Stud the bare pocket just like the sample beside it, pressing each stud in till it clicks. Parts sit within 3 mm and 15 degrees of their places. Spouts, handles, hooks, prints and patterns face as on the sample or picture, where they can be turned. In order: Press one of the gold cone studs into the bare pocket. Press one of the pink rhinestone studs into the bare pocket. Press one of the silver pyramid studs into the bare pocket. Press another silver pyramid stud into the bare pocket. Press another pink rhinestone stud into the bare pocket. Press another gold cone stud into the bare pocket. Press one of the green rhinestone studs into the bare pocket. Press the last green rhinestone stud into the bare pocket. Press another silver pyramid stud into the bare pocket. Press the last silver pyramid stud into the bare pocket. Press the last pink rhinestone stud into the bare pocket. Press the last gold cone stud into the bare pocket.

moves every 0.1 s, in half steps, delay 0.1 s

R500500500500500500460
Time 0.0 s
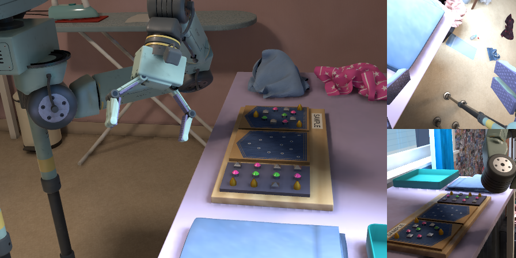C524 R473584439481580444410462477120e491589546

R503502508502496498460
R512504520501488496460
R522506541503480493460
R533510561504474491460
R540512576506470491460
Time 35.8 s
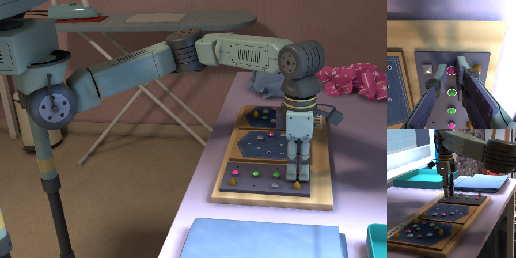C524 R547626475500600500479500402014e490575545

R500490500
R500480502
R501472506
R503468514
R504472532
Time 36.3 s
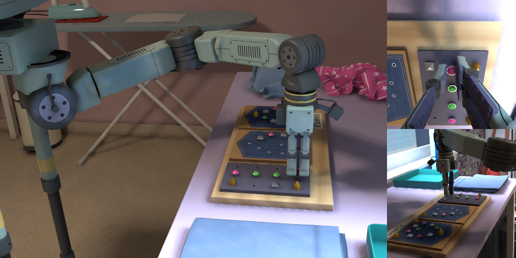C524 R547622476500600500479500402014e489572545

R505480552
R509490574
R512494587
R511498594
R511500596
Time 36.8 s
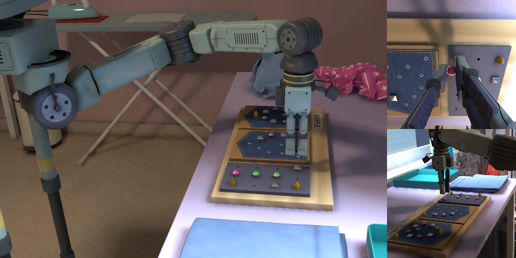C524 R549618493500600500479500402014e484571556

R511502594
R513502593
R511504583
R509506572
R507510548
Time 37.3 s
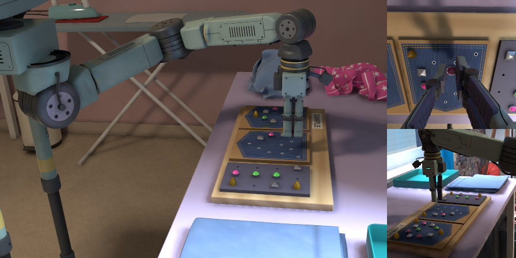C524 R552618516500600500479500402014e477573567

R503510528
R502508512
R501502504
hold
hold
R502514498
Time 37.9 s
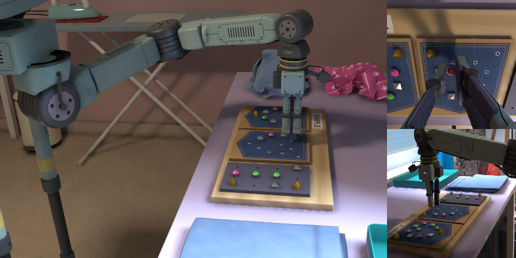C524 R552620522500600500479500402014e476573568

R503526495
R501528496
R500520498
R500518500
R500522500
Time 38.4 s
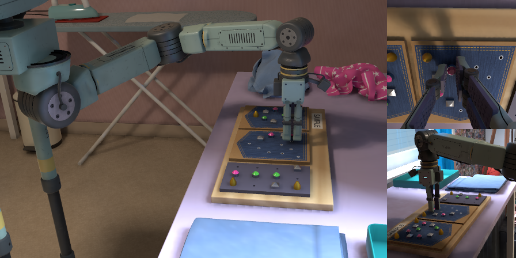C524 R553625521500600500479500402014e476576568

R500522500
R500526500
hold
hold
hold
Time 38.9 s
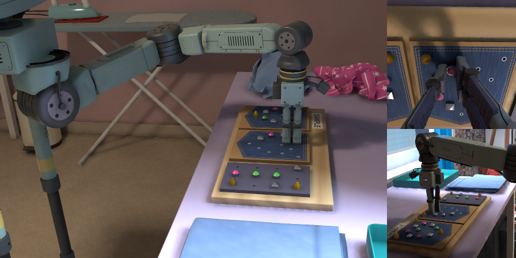C524 R553626521501600500479500402013e476577569

R500516500
R500506500
R500500500
R500496500
hold
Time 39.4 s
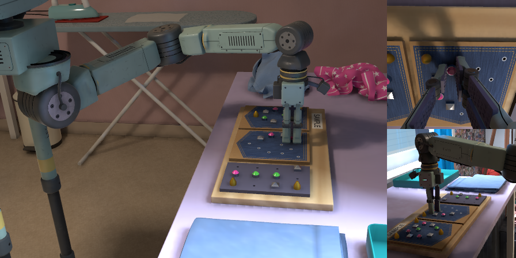C524 R553626521500600500479500402013e476576568

R500496498
hold
hold
R500496500
hold
hold
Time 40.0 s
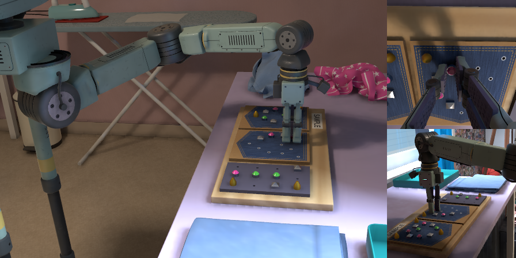C524 R553625521500600500479500402013e476576568

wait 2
R500504500
R500508500500500500510
R500508500500500500507
hold
R500500500
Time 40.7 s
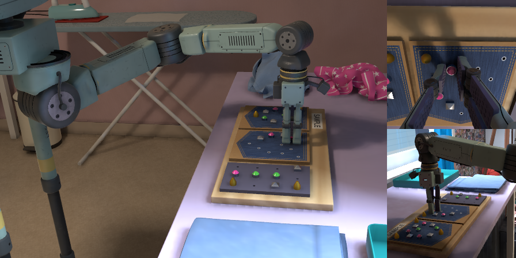C524 R553626521500600500479500402021e476576569

hold
R500494500
R500488500
R500484500
R500486500
R500490500
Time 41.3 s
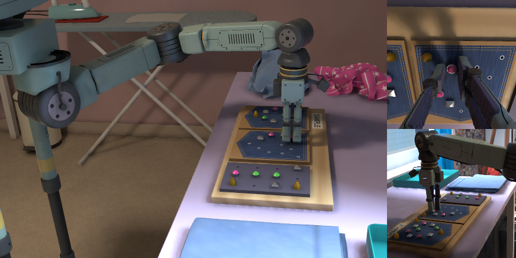C524 R553624521500600500479500402021e476575568

hold
hold
R500500500500500500479
hold
hold
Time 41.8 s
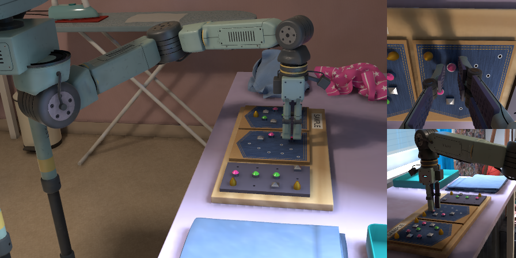C524 R553623521500600500479500402016e476575568

hold
hold
hold
R500502500
R500508500
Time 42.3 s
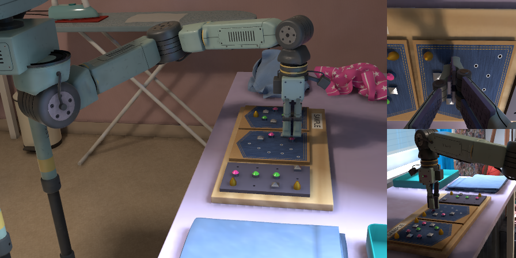C524 R553623521500600500479500402000e476575568

R500512500
R500516500
R500518500
R500528500
R500534500
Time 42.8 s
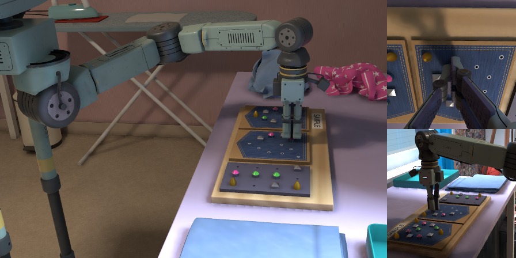C524 R553624521501600500479500402000e476576568

R500536500
hold
hold
R500516500
R500498500499500504514
R500488500
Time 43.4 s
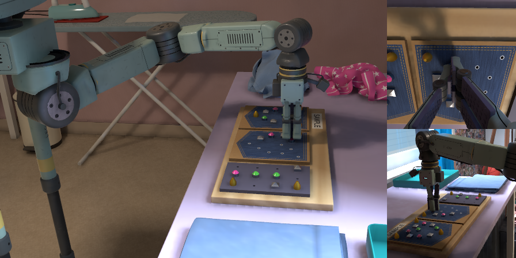C524 R553625521501600500479500402000e476575568

R500482498500500500500
R497476494
R490478488500500500505
R477482474e500496500
R463486456
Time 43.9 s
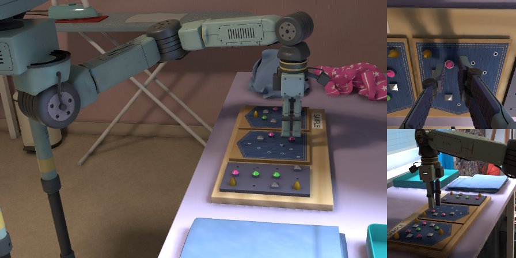C524 R551620520500600500479500402025e476573568

R448492436
R438496426
R431500421
R430500419
R432500417
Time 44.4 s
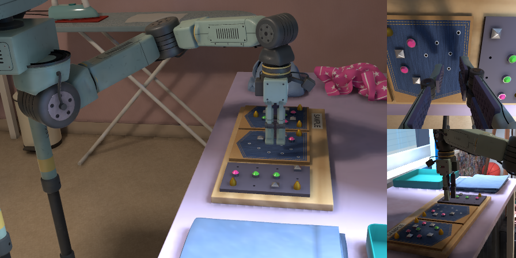C524 R536618502501600500479500402025e476571567

R432500417
R433500421
R433502421
R440504428
R448506438
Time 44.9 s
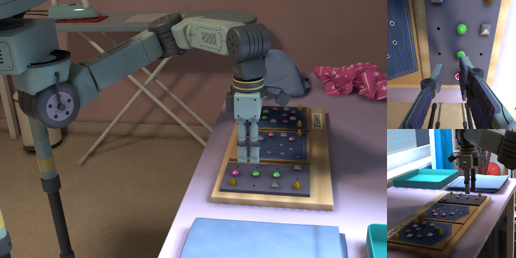C524 R519619480501600500479500402025e480568560

R464506458
R479506475
R492504489
hold
hold
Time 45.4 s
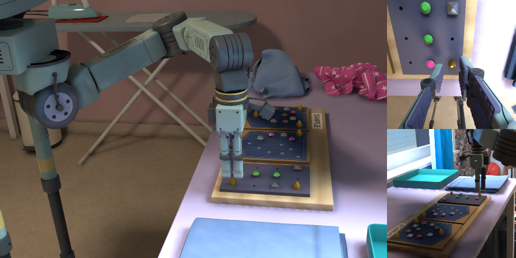C524 R512620472500600500479500402025e482567557

hold
R500516502e504514499
R500530502
R500532500
R500522500
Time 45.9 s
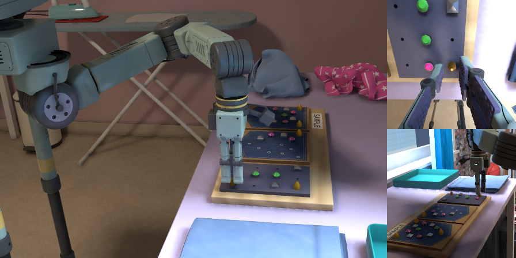C524 R512624472500600500479500402025e482570558

R500514500
R500508500500500500475
R500502500
R500498500
hold
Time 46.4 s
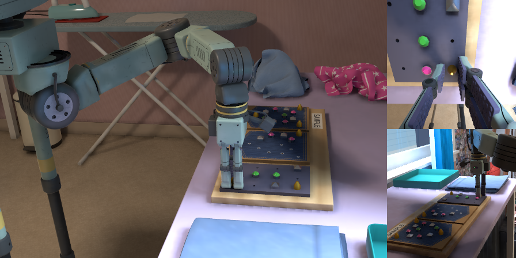C524 R512626472500600500479500402014e483571558

hold
hold
R500498500
R500490500
R500480500
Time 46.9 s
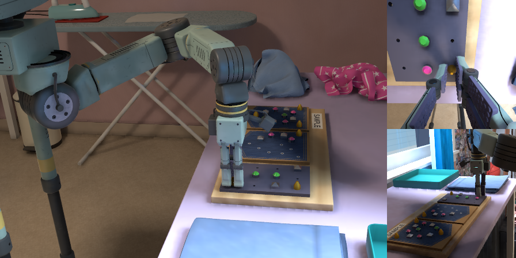C524 R512625472500600500479500402012e482571558

R501470506
R505468515
R510472535
R516482554
R522488577
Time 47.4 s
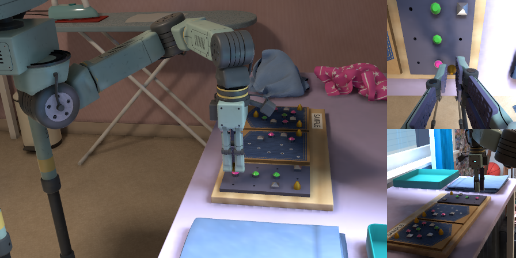C524 R514618479500600500479500402012e479568562

R527494593
R528500599
R528500599
R528500601e458518548
R528502599
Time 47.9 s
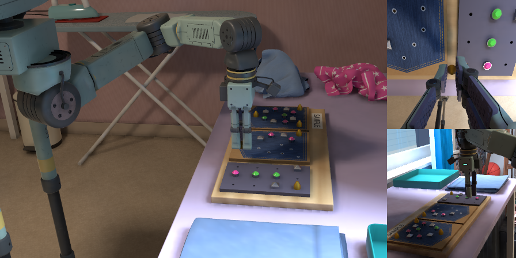C524 R521618505500600499479499402012e467571576

R526506589
R522508575
R516508552
R509510529
hold
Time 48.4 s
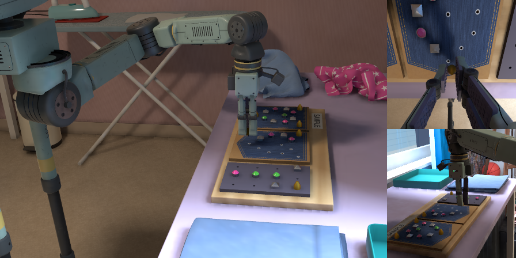C524 R526620522500600500479500402012e461574582

R500504502
hold
R500500500
R500502500
R502512500
R502524500
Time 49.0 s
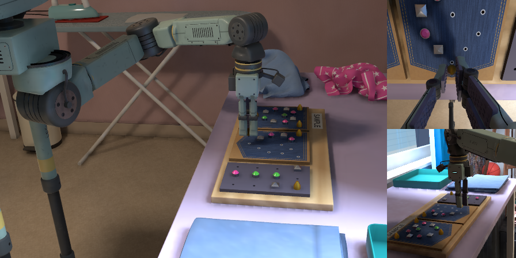C524 R526620522500600500479500402012e461575583

R502526500
R502520500
R500520500
R500522498
R500522500
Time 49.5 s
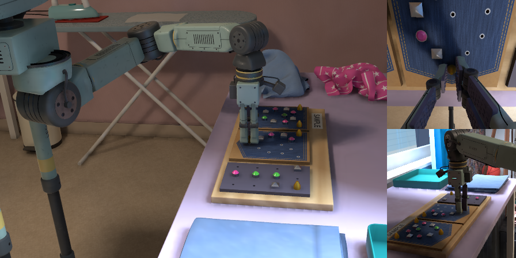C524 R526626522500600500479500402012e461577583

R500524500
hold
R500524500
hold
hold
